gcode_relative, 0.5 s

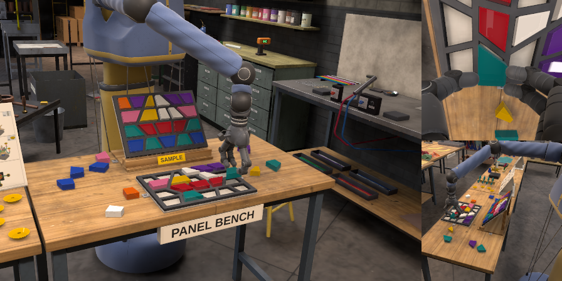R 924 -208 57, -2 0 -100, -97 24 2, 39, tips 0 -31 159, 15 30 160, -15 30 160. Base. Camera 1918 -1290 693, -68 65 -34, 68 74 6

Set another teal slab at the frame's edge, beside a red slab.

G91 G1 X0.7 Y-0.8 Z-16.3 A0.0 B0.0 C0.0 S23.8
